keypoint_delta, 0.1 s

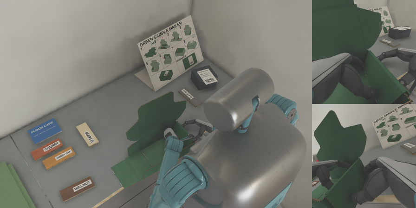R 172 1327 951, -80 34 -48, -53 -6 84, 72, tips 15 3 124, 21 89 125, 5 90 125. L 117 1323 920, 40 87 30, 58 2 -82, 73, tips 15 -3 125, 22 -91 125, 4 -91 125. Base. Camera 2181, 1 75 66, 100 -1 0

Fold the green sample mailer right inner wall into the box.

R500500500503500496497500503t500500500i500500501m500500500 L513508508497500504503501496i500501500m500500500 B500500500
